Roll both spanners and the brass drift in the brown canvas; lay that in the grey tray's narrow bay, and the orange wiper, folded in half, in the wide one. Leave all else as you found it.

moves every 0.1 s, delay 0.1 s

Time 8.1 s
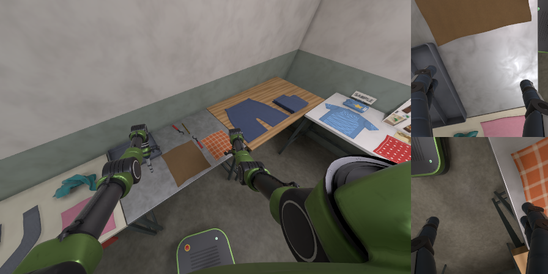C551 R553724375500600500476500597126t500425646i512574647m488574647e550638311 L410703364500600500524500403126t500575645i512426647m488426647e425617302 E486551

R500499498 L500498497
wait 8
R500498499500499500500t500501500i500499500m500499500 L502499498501501500500t500499500i500501500m500501500
R501493502500491500500t500509500i500491500m500491500 L510504500503506498500t500491500i500509500m500509500
R503487505500482500500t500512500i500488500m500488500 L520510502506514497500t500488500i500512500m500512500
R505481507501473500500t500511500i500489500m500489500 L532516505510522495500t500489500i500511500m500511500
R506478507500467500500t500510499i500490499m500490499 L540520507514528494500t500489500i500511500m500511500
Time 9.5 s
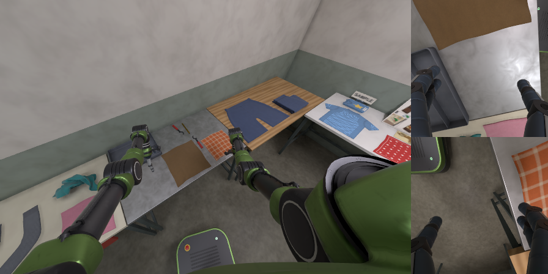C551 R554722377500600500465500594112t500435646i512564647m488564647e550639310 L414706365502600503516503401113t500566646i512436647m488436647e428621300 E486551

R506476507500465500500t500511500i500489500m500489500 L546521505515532493500t500489500i500511500m500511500
R506476508500464499500t500511500i500489500m500489500 L547520502514534493500t500489500i500511500m500511500
R506475509500464499500t500512500i500488500m500488500 L547518497513535493500t500489500i500511500m500511500
R506475509500464499500t500511498i500489497m500489497 L546516493513536494500t500489500i500511500m500511500
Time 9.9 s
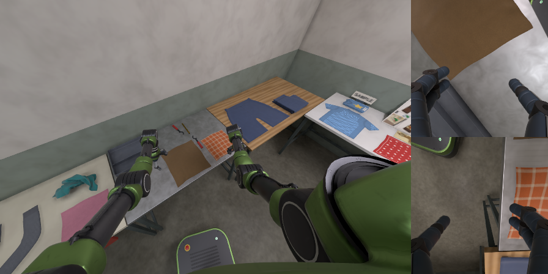C551 R556715380500600500431500573088t500447646i512552647m488552647e548641307 L428712368514598516481518404088t500553646i512448647m488448647e436631292 E486551

R506476509500464500500t500511494i500489493m500489493 L546513488512536495500t500489500i500511500m500511500
R506476508500464500500t500512488i500488487m500488487 L544511484512536496500t500489500i500512500m500512500
R506476508501464500500t500512485i500488486m500488486 L542508479511536497500t500489500i500512500m500512500
R506476508501464499500t500511489i500489490m500489490 L541506475510537498500t500488500i500512500m500512500
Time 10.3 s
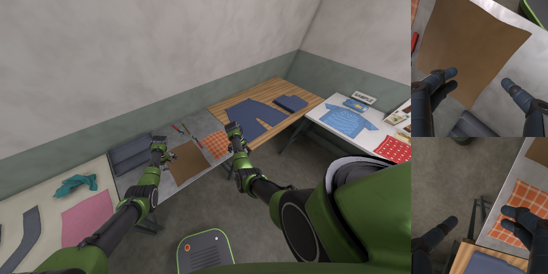C551 R558707383499600500408500539058t500462638i512536638m488536638e548644303 L444717365527594521446532422063t500541646i512461647m488461647e442641280 E486551

R506477508501466499500t500511494i500490495m500490495 L538504471509537499500t500497499i500502499m500502499
R505480507500470499500t500510498i500490499m500490499 L536502468508537500500t500489498i500508499m500508499
R503486505500480500500t500506500i500495500m500495500 L532500465508537500500t500498500i500502500m500502500
Rt500505500i500495500m500495500 L530498462508537501500t500489498i500508499m500508499
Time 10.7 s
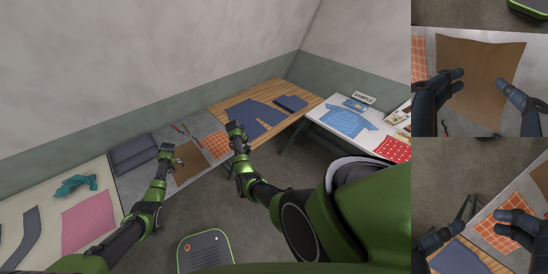C551 R559701386500600500400500506036t500473630i512526631m488526631e548645300 L455718357535592517423539450048t500533645i512468646m488468646e445647270 E486551

Rt500503499i500498499m500498499 L526496459507537502500t500500501i500502500m500502500
Rt500502500i500498500m500498500 L522494457507537504500t500495499i500504499m500504499
L518491456507537505500t500503501i500499501m500499501
L515489454507537506500
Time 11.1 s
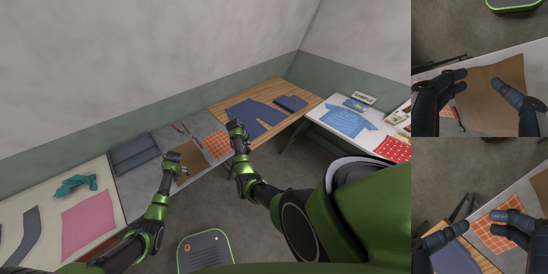C551 R560699387500600500400500497027t500478629i512521630m488521630e548646300 L464717344539592509409540490036t500527645i512473646m488473646e447653255 E486551

L511486454506537507500
L507484453506537508500
L504481453506536509500
L500479453506536510500
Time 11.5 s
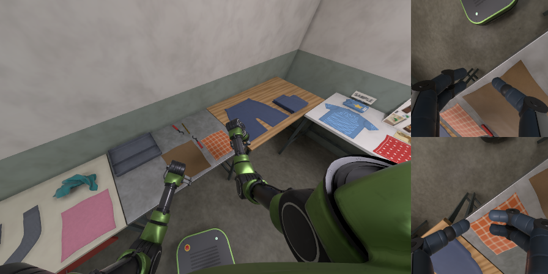C551 R560699387500600500400500497026t500478630i512521631m488521631e548646300 L468713330533594500411531532039t500528645i512472647m488472647e446657239 E486551

L496476454506535512500
L493473455506535513500
L489469456506534514500
L487467458506533514500
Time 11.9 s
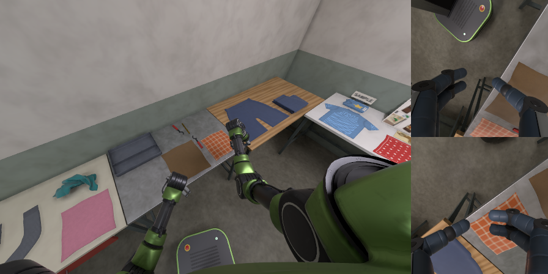C551 R560699387500600500400500497026t500478630i512521631m488521631e548646300 L467705313518598496431515571040t500529645i512472647m488472647e440657219 E486551

L486469463506529514500
L488474471505524511500
L492483481503515507500
hold
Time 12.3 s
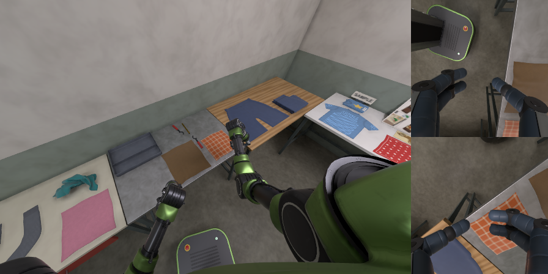C551 R560699387500600500400500497026t500478630i512521631m488521631e548646301 L463695302502600500456501590040t500529645i512472647m488472647e434655208 E486551

hold
hold
L500500499500500500500
hold
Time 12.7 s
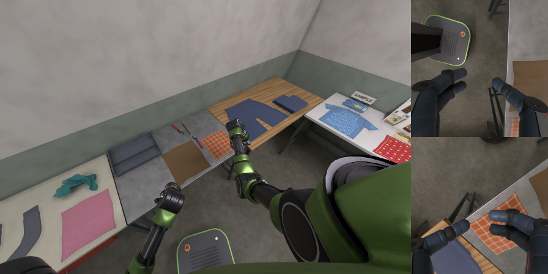C551 R560699387500600500400500497026t500478630i512521631m488521631e548646301 L462694300500600500459500591040t500529645i512472647m488472647e434655207 E486551

hold
R500499498
R500498497 L500499497
hold
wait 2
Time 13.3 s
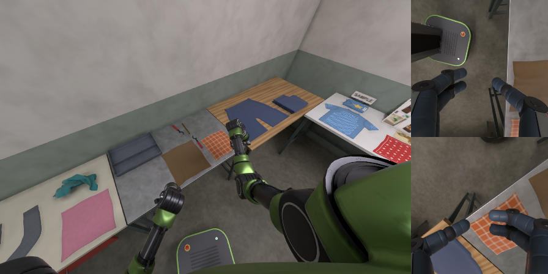C551 R560699387500600500400500497026t500478630i512521631m488521631e548646300 L462694300500600500459500591040t500529645i512472647m488472647e434655207 E486551

hold
L500500499 B502499502
B507497507
B516495514
B525492521
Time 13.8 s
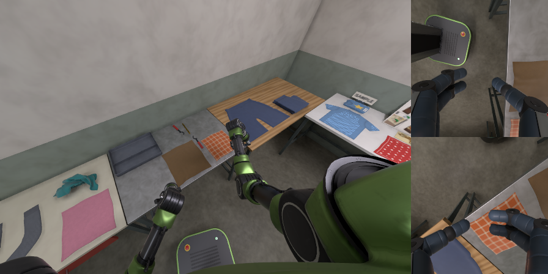C551 R560698388500600500400500497026t500478630i512521631m488521631e547646303 L462694301500600500459500591040t500529645i512472647m488472647e434655209 E486551

B533490528
B540488535
B547486541
B552484546
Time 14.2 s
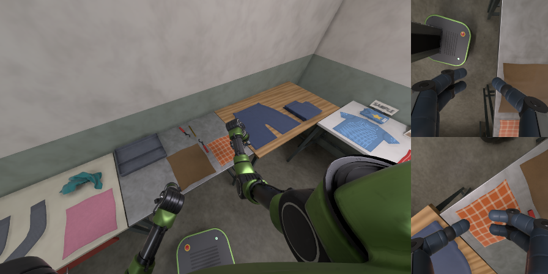C551 R560699388500600500400500497026t500478630i512521631m488521631e548646301 L462694301500600500459500591040t500529645i512472647m488472647e434655208 E486551

B556483549
B559483552
B561483553
B561483553
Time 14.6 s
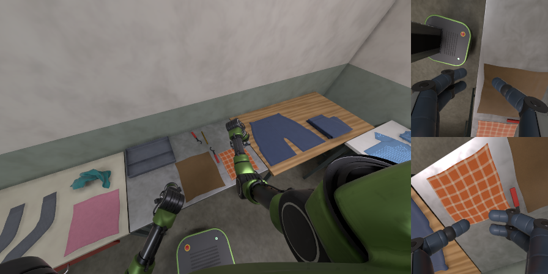C551 R560699387500600500400500497026t500478630i512521631m488521631e547646301 L462694300500600500459500591040t500529645i512472647m488472647e433655207 E486551

B560483552
B557483551
B554484548
B549485543
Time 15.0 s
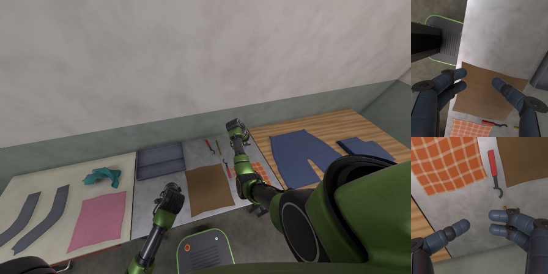C551 R560699387500600500400500497026t500478630i512521631m488521631e548646299 L462694300500600500459500591040t500529645i512472647m488472647e434655206 E486551

R499498497 B543487537
B536489531
B528491525
B520494518
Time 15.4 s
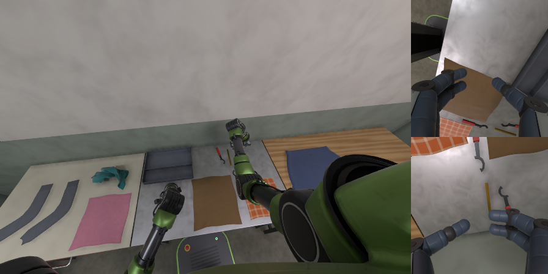C551 R560699386500600500400500497026t500478630i512521631m488521631e548646298 L462694299500600500459500591040t500529645i512472647m488472647e433654205 E486551

B511496510
hold
hold
hold
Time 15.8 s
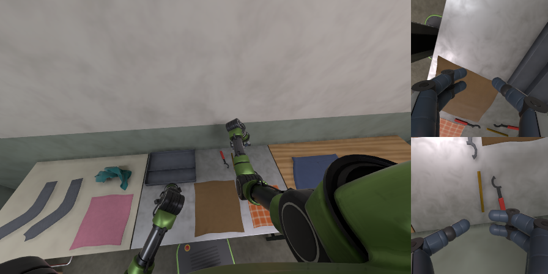C551 R560699386500600500400500497026t500478630i512521631m488521631e548646298 L462694299500600500459500591040t500529645i512472647m488472647e434654205 E486551

hold
hold
hold
hold
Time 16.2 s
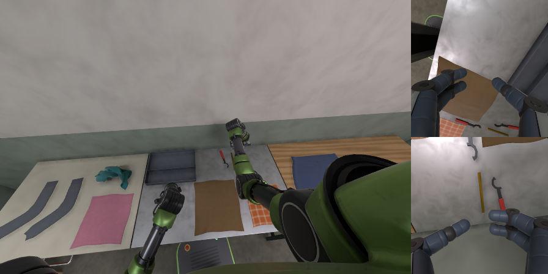C551 R560699387500600500400500497026t500478630i512521631m488521631e548646301 L462694300500600500459500591040t500529645i512472647m488472647e434655207 E486551

hold
hold
hold
hold
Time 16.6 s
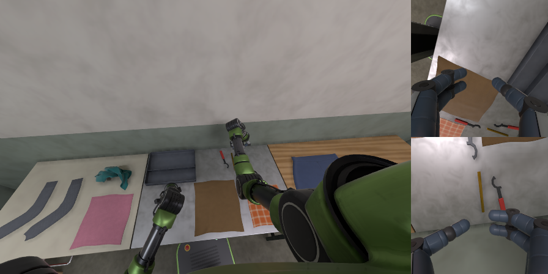C551 R560699387500600500400500497026t500478630i512521631m488521631e548646300 L462694300500600500459500591040t500529645i512472647m488472647e434655206 E486551

hold
hold
R500501499 L500501499
R500505498e500506501 L500506498e500506500
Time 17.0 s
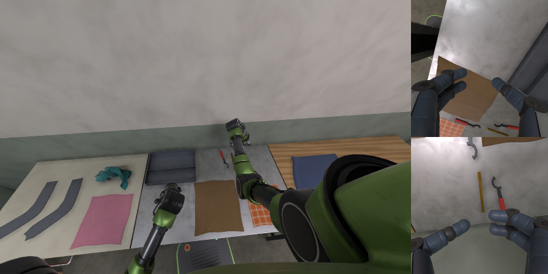C551 R560699387500600500400500497026t500478630i512521631m488521631e548646300 L462694300500600500459500591040t500529645i512472647m488472647e434655207 E486551

R500513498e500513501 L500513498e500514500
R500521498e500521501 L500522498e501522501
R500529499e500525501 L500529499e500526500
R500532500e500527501 L500532500e500527500
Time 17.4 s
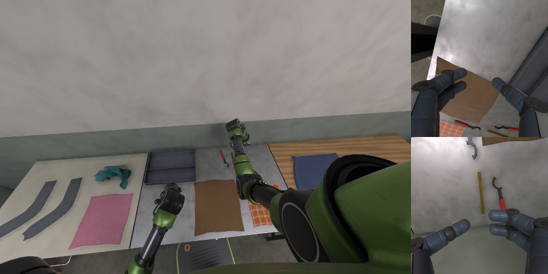C551 R560699387500600500400500497026t500478630i512521631m488521631e548646300 L462694300500600500459500591040t500529645i512472647m488472647e434655207 E486551

R500531500e500527501 L500531500e500528500
R500527499e500527501 L500528499e501528500
R500525499e500527501 L500526499e500528500
R500526498e500527500 L500527498e500528500
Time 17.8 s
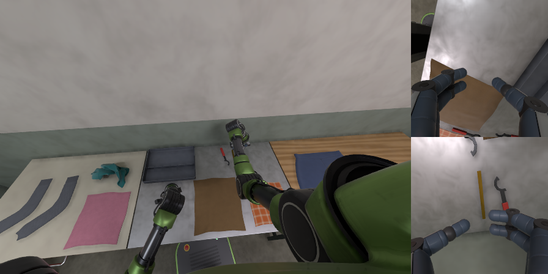C551 R560701387500600500400500497026t500478630i512521631m488521631e548646300 L462696300500600500459500591040t500529645i512472647m488472647e434655206 E486551

R500527499e500527501 L500527499e501528500
R500527499e500527501 L500527499e501528501
R500526499e500527501 L500526499e501528501
R500525499e500527501 L500525499e501528501
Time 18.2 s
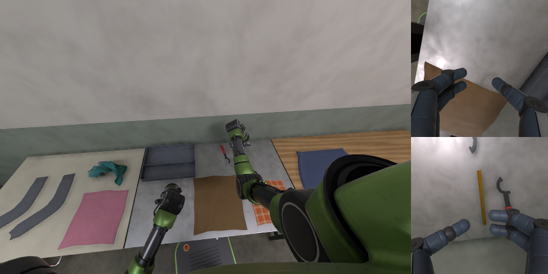C551 R560701387500600500400500497026t500478630i512521631m488521631e548647300 L462696300500600500459500591040t500529645i512472647m488472647e434656206 E486551

R500521499e500527501 L500522499e501528501
R500515499e500522501 L500515499e501523502
hold
hold
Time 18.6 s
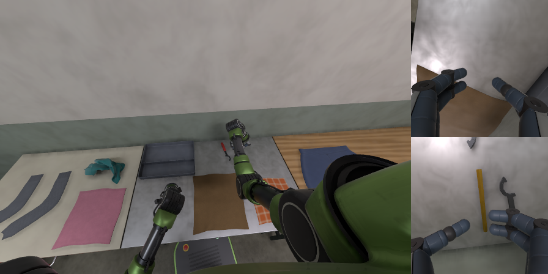C551 R560699387500600500400500497026t500478630i512521631m488521631e548646300 L462694300500600500459500591040t500529645i512472647m488472647e434655206 E486551

hold
hold
E496507
E485527
E470552
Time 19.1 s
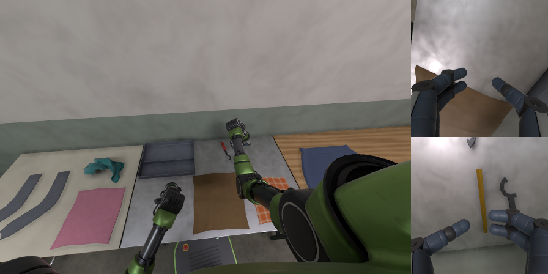C551 R559698388500600500400500497026t500478630i512521631m488521631e547646301 L461693300500600500459500591040t500529645i512472647m488472647e434654206 E485551

E462567
E466559
hold
hold
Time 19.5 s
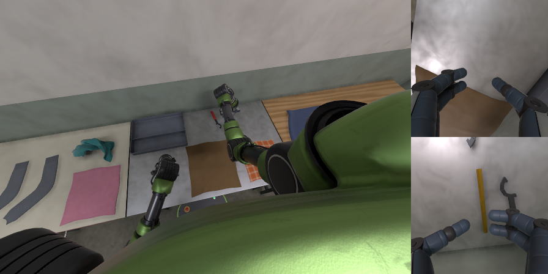C565 R536694398500600500402500483026t500478630i512521631m488521631e537641311 L452689298500600500446500584040t500529645i512472647m488472647e438650201 E477565

hold
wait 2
L500500499
hold
R499505499
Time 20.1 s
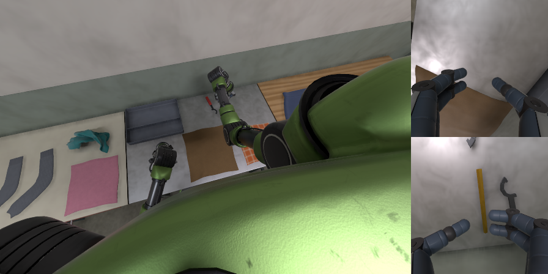C567 R533694400500600500402500481026t500478630i512521631m488521631e535641312 L451689298500600500445500583040t500529645i512472647m488472647e439650201 E476567

R497515500
R496527501500499500500
R495537502500498500500
R495539501
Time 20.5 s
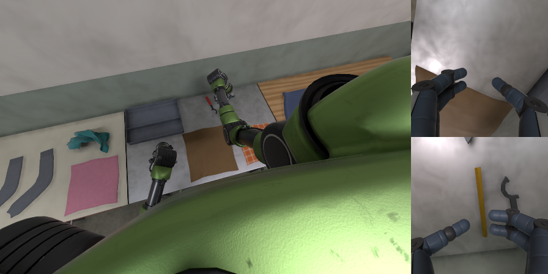C567 R532699400500600500402500480026t500478630i512521631m488521631e535641313 L451689298500600500445500583040t500529645i512472647m488472647e439650201 E476567

R496536501
R498529500
R499525499
R500519499
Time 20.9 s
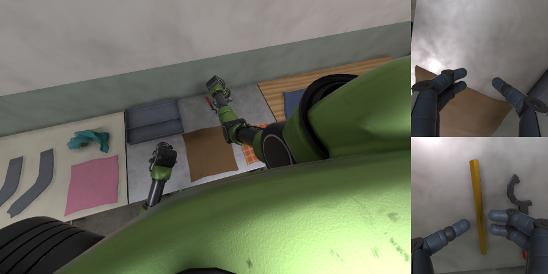C567 R531712401500600500402500479026t500478630i512521631m488521631e534639315 L451689298500600500445500583040t500529645i512472647m488472647e439650201 E476567

hold
R500505499
hold
hold
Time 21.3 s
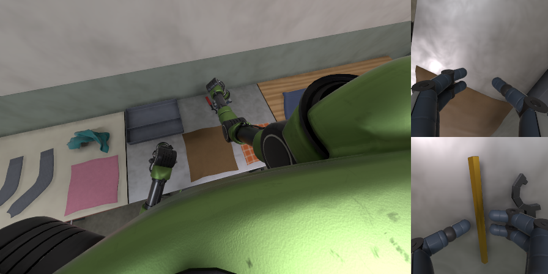C567 R531714402500600500402500479025t500479628i512521631m488521631e534639316 L451689298500600500445500583040t500529645i512472647m488472647e439650201 E476567

Rt500502501i500496500m500496500
Rt500503501i500495500m500495500
Ri500495500m500495500
Rt500503501i500495500m500495500
Rt500503501i500495500m500495500
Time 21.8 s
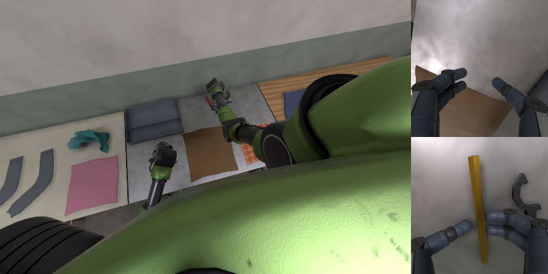C567 R531714401500600500402500479018t500482628i512516630m488516630e534639316 L451689298500600500445500583040t500529645i512472647m488472647e439650201 E476567

Ri500495500m500495500
Rt500503501i500495500m500495500
Rt500503502i500496501m500495501
Rt500500501i500499500m500499500
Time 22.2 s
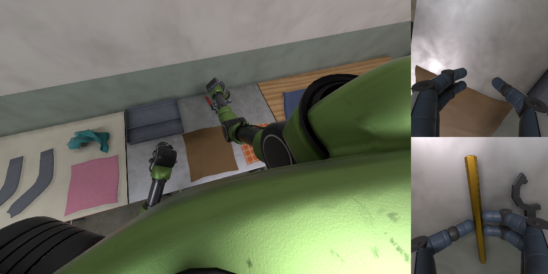C567 R531714401500600500402500479010t500485628i512512630m488512630e534639316 L451689298500600500445500583040t500529645i512472647m488472647e439650201 E476567

Rt500505497i500496497m500496497
Rt500509493i500492494m500492494
Rt500511493m500491494
R500501498i500491496m500491496
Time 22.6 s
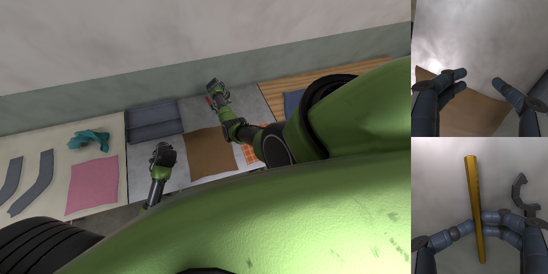C567 R531714401500600500402500479007t500486626i512510629m488510629e534639316 L451689298500600500445500583040t500529645i512472647m488472647e439650201 E476567

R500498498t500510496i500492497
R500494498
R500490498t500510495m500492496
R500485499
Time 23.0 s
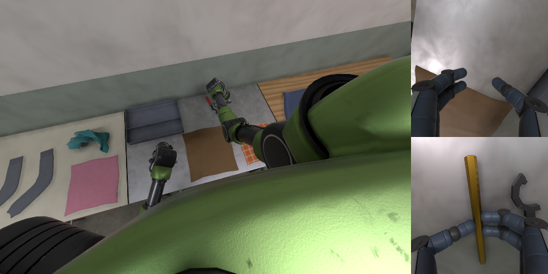C567 R531714401500600500402500479007t500487627i512511630m488510630e534639315 L451689298500600500445500583040t500529645i512472647m488472647e439650201 E476567

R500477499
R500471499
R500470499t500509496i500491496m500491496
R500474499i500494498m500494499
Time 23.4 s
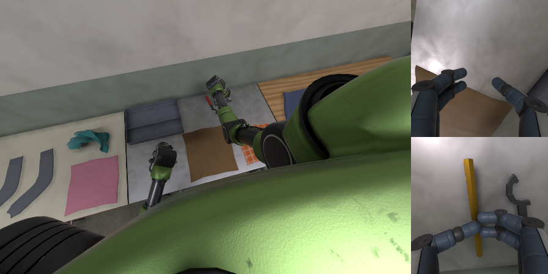C567 R531708401500600500402500479000t500494623i512505627m488504626e534640314 L451689297500600500445500583040t500529645i512472647m488472647e439650201 E476567

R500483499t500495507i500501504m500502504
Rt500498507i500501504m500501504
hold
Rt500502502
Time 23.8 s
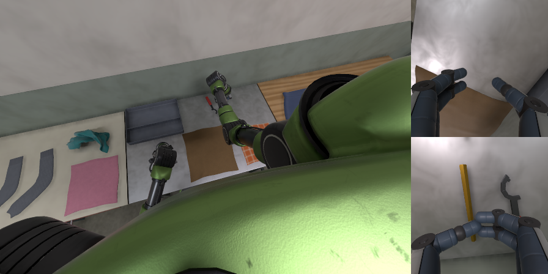C567 R530702401500600500402500479000t500493627i512504630m488504629e534640313 L451689298500600500445500583040t500529645i512472647m488472647e439650201 E476567

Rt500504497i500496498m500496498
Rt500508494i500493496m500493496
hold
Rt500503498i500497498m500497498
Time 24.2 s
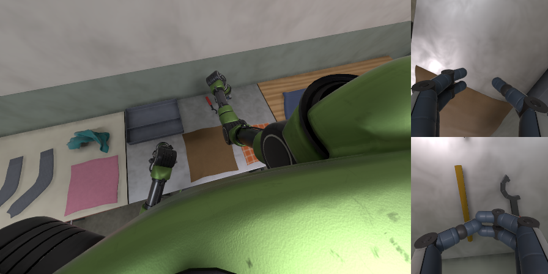C567 R530701401500600500402500479000t500495628i512502630m488502630e534640313 L451689298500600500445500583040t500529645i512472647m488472647e439650201 E476567

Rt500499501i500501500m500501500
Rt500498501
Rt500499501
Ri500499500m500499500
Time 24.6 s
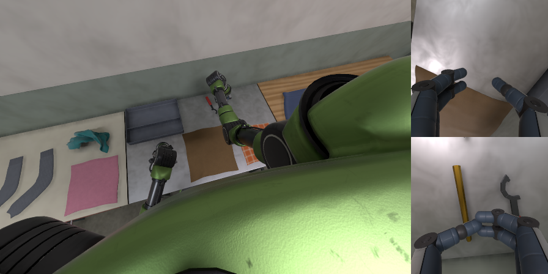C567 R530701401500600500402500479000t500494628i512503630m488503630e534640313 L451689298500600500445500583040t500529645i512472647m488472647e439650201 E476567

R501498499
R505493500t500497500i500503500m500503500
R510486501t500490501i500510500m500510500
R515481502500501500500t500489501i500512500m500512500
R516480502t500487501i500515501m500515501
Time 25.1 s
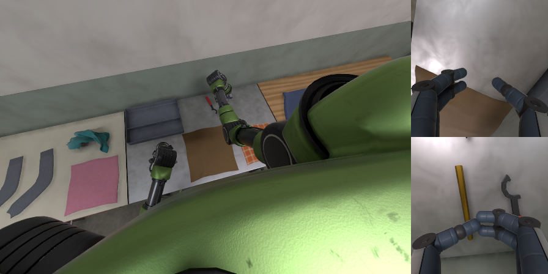C567 R532699401500600500402500479002t500489629i512508630m488508630e535640313 L451689298500600500445500583040t500529645i512472647m488472647e439650201 E476567

R512485502i500511500
Ri500507500
Rm500503500
hold
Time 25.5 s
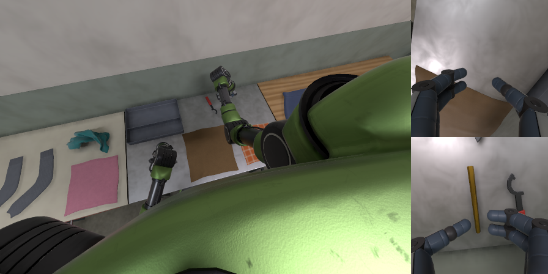C567 R536695402500600500402500480025t500479630i512520631m488520631e536640314 L451689298500600500445500583040t500529645i512472647m488472647e439650201 E476567

hold
R502509499
R504519499
R506530499
